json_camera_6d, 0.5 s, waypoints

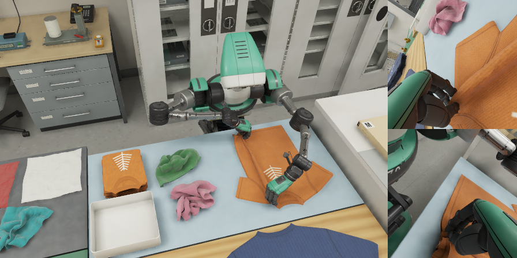R 258 25 1728, 0 63 78, 97 -19 15, 0, tips 14 50 120, 22 56 125, 3 57 125, -12 52 122, -28 54 109. L 363 318 1443, 4 86 51, 97 -16 18, 0, tips 17 -46 121, 24 -59 125, 3 -57 124, -12 -54 122, -27 -56 109. Base. Camera 2077, -1 -70 -71
{"right": {"position": [0.258, 0.025, 1.728], "rotation": [-0.240, -0.754, 0.612, 0.971, -0.188, 0.149], "gripper": 0.000, "thumb": [0.014, 0.050, 0.120], "index": [0.022, 0.056, 0.125], "middle": [0.003, 0.057, 0.125], "ring": [-0.012, 0.052, 0.122], "little": [-0.028, 0.054, 0.109]}, "left": {"position": [0.363, 0.318, 1.443], "rotation": [-0.238, -0.492, 0.837, 0.970, -0.156, 0.184], "gripper": 0.000, "thumb": [0.017, -0.046, 0.121], "index": [0.024, -0.059, 0.125], "middle": [0.003, -0.057, 0.124], "ring": [-0.012, -0.054, 0.122], "little": [-0.027, -0.056, 0.109]}, "base": [0.000, 0.000, 0.000]}

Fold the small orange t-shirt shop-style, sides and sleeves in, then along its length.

{"right": {"position": [0.268, 0.006, 1.713], "rotation": [-0.239, -0.755, 0.611, 0.971, -0.187, 0.148], "gripper": 0.000, "thumb": [0.019, 0.074, 0.106], "index": [0.020, 0.036, 0.116], "middle": [0.004, 0.047, 0.120], "ring": [-0.012, 0.052, 0.122], "little": [-0.028, 0.054, 0.109]}, "left": {"position": [0.372, 0.299, 1.426], "rotation": [-0.238, -0.492, 0.838, 0.970, -0.157, 0.184], "gripper": 0.000, "thumb": [0.020, -0.074, 0.105], "index": [0.019, -0.038, 0.116], "middle": [0.004, -0.047, 0.120], "ring": [-0.012, -0.053, 0.122], "little": [-0.027, -0.055, 0.109]}, "base": [0.000, 0.000, 0.000]}
